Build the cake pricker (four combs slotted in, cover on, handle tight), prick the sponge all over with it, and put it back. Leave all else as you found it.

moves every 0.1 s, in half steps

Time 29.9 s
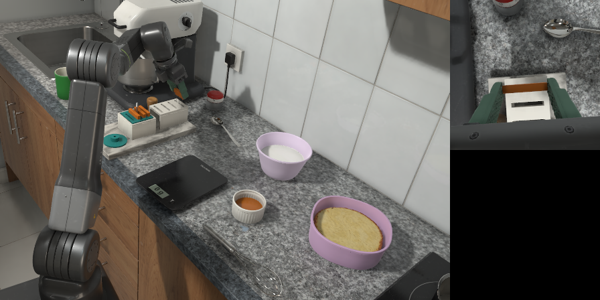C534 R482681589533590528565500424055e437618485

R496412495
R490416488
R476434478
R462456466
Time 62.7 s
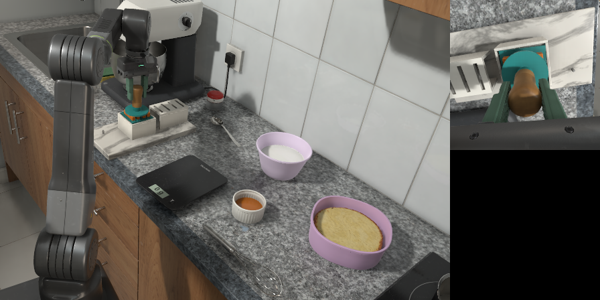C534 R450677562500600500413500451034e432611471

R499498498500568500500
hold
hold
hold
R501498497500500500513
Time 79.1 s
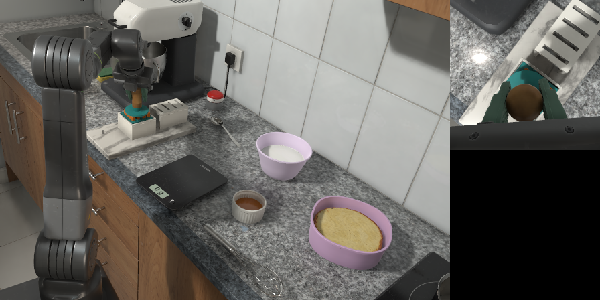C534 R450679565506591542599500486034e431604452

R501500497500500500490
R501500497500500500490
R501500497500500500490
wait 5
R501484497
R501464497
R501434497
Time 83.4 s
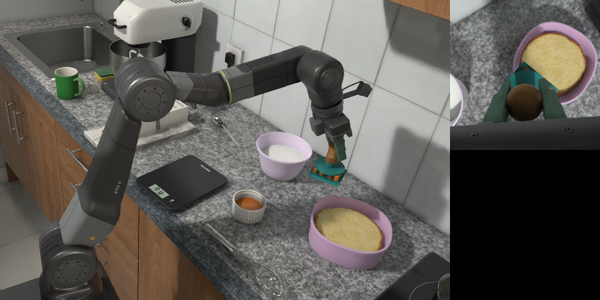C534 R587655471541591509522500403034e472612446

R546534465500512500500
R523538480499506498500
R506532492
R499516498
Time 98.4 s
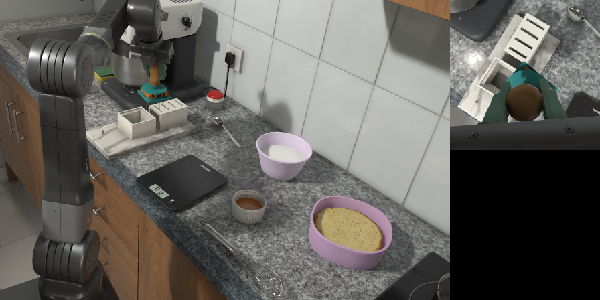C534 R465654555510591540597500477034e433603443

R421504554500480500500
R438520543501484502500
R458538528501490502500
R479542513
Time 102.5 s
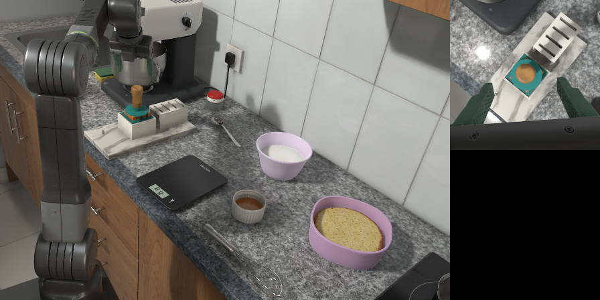C534 R449652557505591541599500489080e431603442

R500466494
R501484497
hold
hold
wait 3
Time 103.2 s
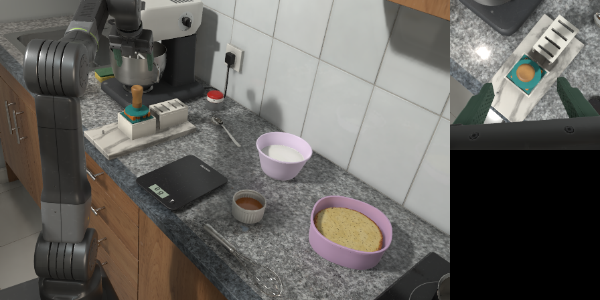C534 R449649557505591541599500489080e431603442

hold
R500500500
hold
hold
R501498497
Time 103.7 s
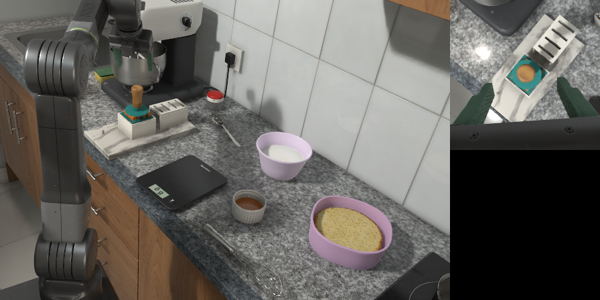C534 R449649557505591541599500489080e431603442

hold
hold
hold
hold
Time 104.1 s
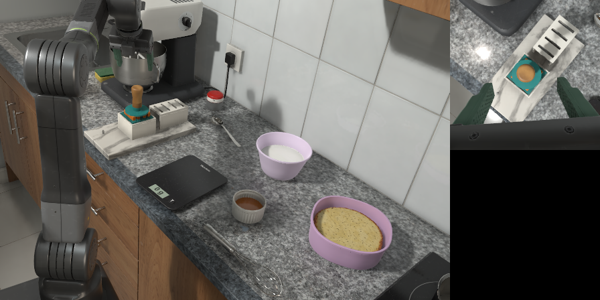C534 R449649557505591541599500489080e431603442

hold
hold
hold
hold
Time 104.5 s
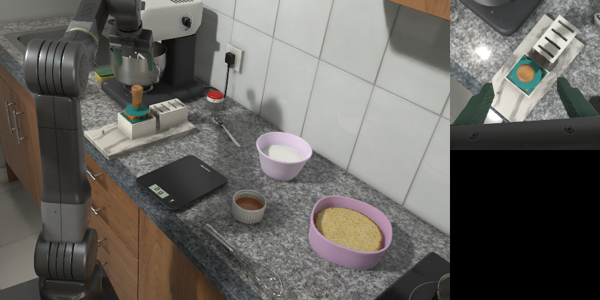C534 R449649557505591541599500489080e431603442

done
